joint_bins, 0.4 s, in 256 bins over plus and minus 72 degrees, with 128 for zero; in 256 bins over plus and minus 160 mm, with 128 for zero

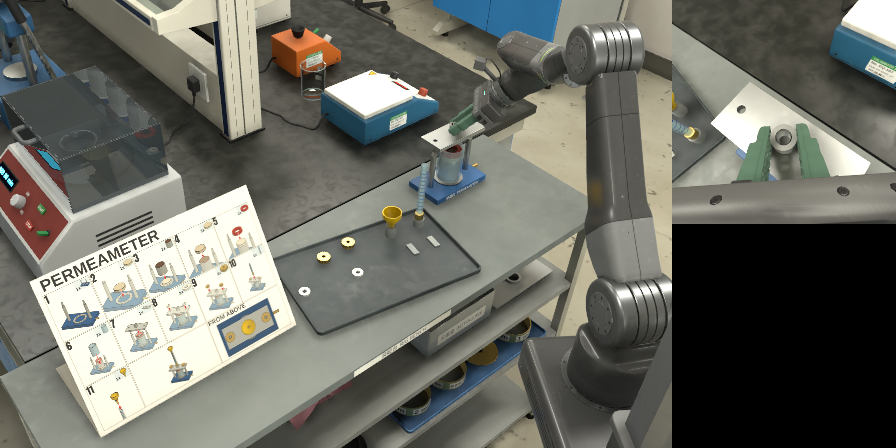R joints -7 47 62 46 62 92, 689 179 169, 16 66 -73, 97 -24 0, 23. Torso joints 478. Base. Camera -778 572 1140, 76 -6 -65, -7 -100 1

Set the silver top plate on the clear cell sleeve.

128 128 128 128 128 127 0 128 128 128 128
